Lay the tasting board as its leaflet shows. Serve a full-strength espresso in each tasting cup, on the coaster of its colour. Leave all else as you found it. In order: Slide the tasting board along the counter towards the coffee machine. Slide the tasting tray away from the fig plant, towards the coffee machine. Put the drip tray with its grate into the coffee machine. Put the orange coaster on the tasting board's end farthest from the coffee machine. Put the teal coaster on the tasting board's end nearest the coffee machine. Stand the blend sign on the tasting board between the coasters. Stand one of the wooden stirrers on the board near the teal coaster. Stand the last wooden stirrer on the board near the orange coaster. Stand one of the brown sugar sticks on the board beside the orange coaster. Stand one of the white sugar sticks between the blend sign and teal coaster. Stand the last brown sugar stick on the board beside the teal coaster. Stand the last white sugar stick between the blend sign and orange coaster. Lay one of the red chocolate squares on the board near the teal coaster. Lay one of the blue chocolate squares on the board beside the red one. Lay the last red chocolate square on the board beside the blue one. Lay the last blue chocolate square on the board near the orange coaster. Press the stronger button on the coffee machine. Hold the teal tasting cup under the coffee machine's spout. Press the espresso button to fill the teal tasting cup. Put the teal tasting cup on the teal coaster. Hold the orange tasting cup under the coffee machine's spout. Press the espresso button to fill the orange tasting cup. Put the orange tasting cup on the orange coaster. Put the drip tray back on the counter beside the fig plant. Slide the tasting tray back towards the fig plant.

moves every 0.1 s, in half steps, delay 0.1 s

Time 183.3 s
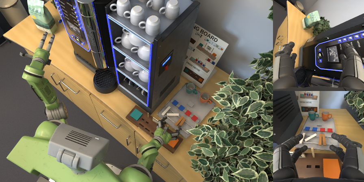C563 R547844373551555566581497441066t518454647i518536638m482533635r482466636e489854270 L379762448492544589546422543126t518574647i518426647m482426647r482574647e390810377

R530500517470498522500t500509493i500489490m500490492r500510492
R528506517470498522500t500509489i500490495m500490497r500510497
R527510515468498523500t500512488i500490499m500489500r500511500
R525514516468498523500t500510491i500488500m500489500r500511500
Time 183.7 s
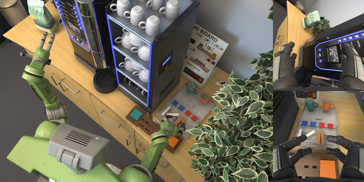C563 R552846376541573555582497443043t518466635i518525631m482523631r482477631e499850290 L379762448492544589546422543126t518574647i518426647m482426647r482574647e390810377

R525518516470500522500t500508496i500495500m500495500r500505500
R525520516470500522500t500506499i500495500m500496500r500504500
R525522514470498522500t500505500i500497500r500502500
R525522514472498521500t500507500i500497500
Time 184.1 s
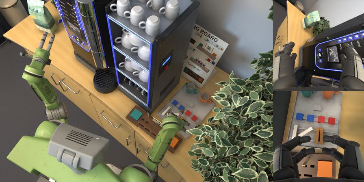C563 R557851380527589536583497445026t518476631i518517631m482516631r482483631e508841304 L379762448492544589546422543126t518574647i518426647m482426647r482574647e390810377

R527522515472498521500t500507500
R525522516470498522500t500506500
R525522516472500521500t500501499i500497499m500498499r500502499
R523520515473500519500t500502498i500494497m500495497r500506497
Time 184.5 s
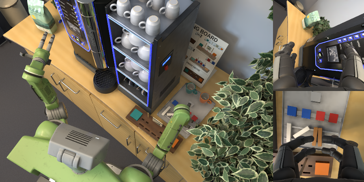C563 R563856383510599513584499446016t518482630i518515630m482515630r482485630e517830316 L379762448492544589546422543126t518574647i518426647m482426647r482574647e390810377

R519518512477498517500t500502500i500501500m500501500r500500499
R516514509482498513500i500502501m500502501r500498501
R512510504486500509500
R506504500493500505500
